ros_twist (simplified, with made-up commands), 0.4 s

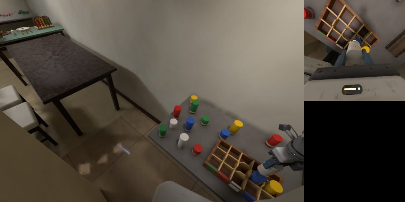R 380 -186 211, 0 -1 -100, 46 -89 1, 48. Base. Camera -3 185 773, 64 30 -71, 42 -91 0

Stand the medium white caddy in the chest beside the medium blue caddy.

twist: {linear: {x: 0.035, y: 0.082, z: -0.109}, angular: {x: 0.00, y: 0.00, z: 0.00}}
gripper: {position: 0.040}
cmd_vel: {linear: {x: 0.000, y: 0.000}, angular: {z: 0.000}}
